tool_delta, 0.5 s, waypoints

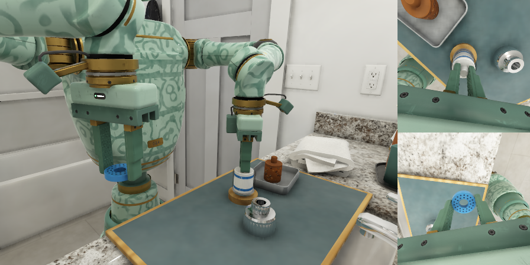R -113 150 333, 0 100 0, -91 0 41, 41. L 106 227 522, 0 100 -1, -8 -1 -100, 15. Base. Camera 323, 0 28 96, 100 -1 0

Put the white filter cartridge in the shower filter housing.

R500499500500500500490 L501499493501500500485 B500500500
